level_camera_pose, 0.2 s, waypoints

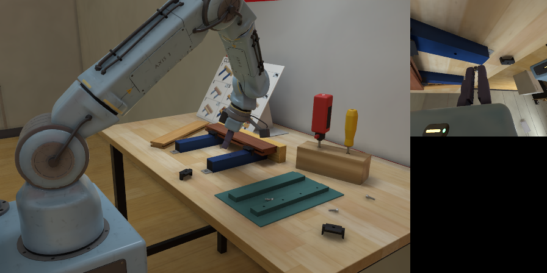R 59 344 1004, -33 94 11, -30 0 -95, 8. Base. Camera 431, 0 31 95, 100 0 0
R515586501467594511470500405008 B500500500

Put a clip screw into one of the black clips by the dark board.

R513583507479598505479501402000
